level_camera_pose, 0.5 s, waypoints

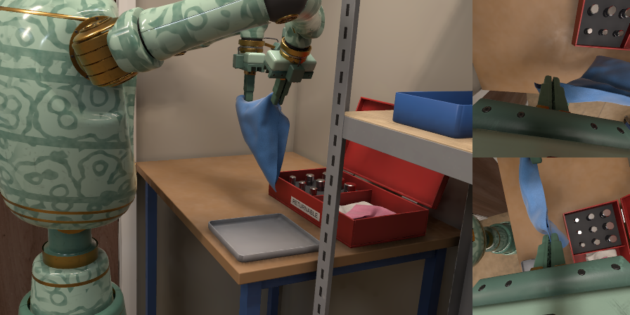R 108 168 1238, -20 89 42, 92 1 40, 3. L 41 189 1394, -1 100 0, 27 1 -96, 2. Base. Camera 449, 1 25 97, 100 -5 0
R527542559480589542592501540003 L510547598499600500527501404002 B500500500

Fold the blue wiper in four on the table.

R530553560481589543592500540000 L513556599499600500532501405000
